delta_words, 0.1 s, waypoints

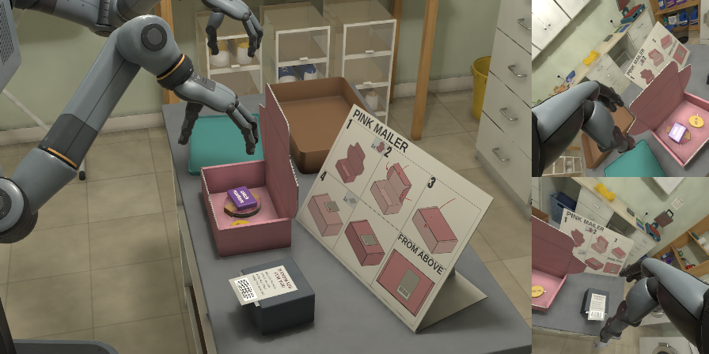R -93 668 1110, 0 100 -1, 100 0 -3, 96, tips 17 -13 122, 29 106 123, 6 107 125, -18 107 121. L -78 667 1488, 1 100 -1, -100 1 3, 62, tips 16 -7 123, 27 -86 125, 6 -86 124, -16 -86 121. Base. Camera 1044, -1 56 83, 100 1 0

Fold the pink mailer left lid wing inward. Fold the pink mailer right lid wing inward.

R right 5 down 2 away 1 tipaway 0t500500500 L right 3 down 2 away 1 tipaway 0 open 1t500500500i500500500m500500500r500500500 B488500492
